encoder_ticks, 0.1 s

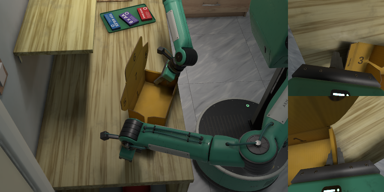R joints 90 8 -118 105 -126 82 -51, 545 1 26, 50 -20 -84, -38 -93 -1, 9. L joints 75 48 -87 73 92 -70 2, 692 357 28, 7 -20 -98, -37 -92 16, 0. Torso joints 602. Base. Camera 686 908 1048, -6 -63 -78, -100 8 0
3066,2139,710,3237,612,2984,1472,9,2896,2598,1055,2883,3091,1250,2069,0,602,0,0,2048

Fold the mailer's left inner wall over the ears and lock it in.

3054,2136,698,3226,598,2975,1477,7,2896,2596,1055,2881,3091,1249,2069,0,601,0,0,2048
